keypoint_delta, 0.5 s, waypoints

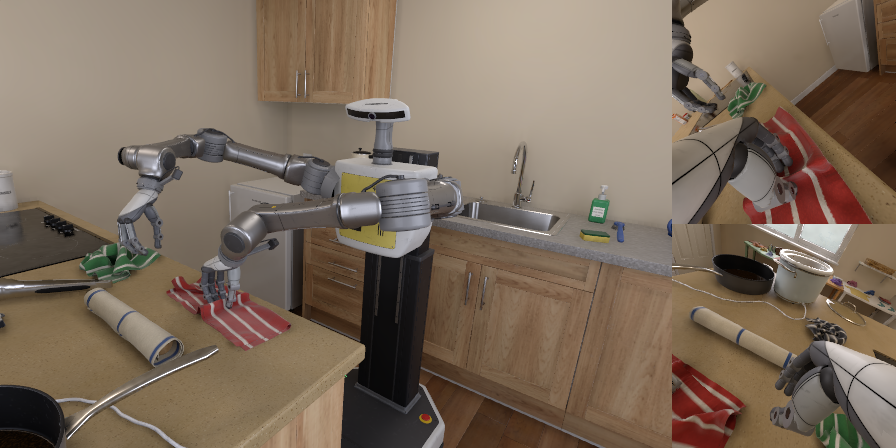R -470 368 978, 27 96 1, -60 17 -78, 24, tips 15 30 134, 25 70 136, 7 71 136, -11 71 131. L -259 473 900, -1 100 0, 74 1 -67, 22, tips 16 -32 134, 25 -70 135, 7 -70 135, -11 -69 131. Base. Camera 1400, 1 28 96, 100 -4 0

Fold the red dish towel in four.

R500500500503499503497501496t500500500i500501500m500501500r500500500 L500502500485501515516501486t501485496i499510498m500507499r500507500 B500500500
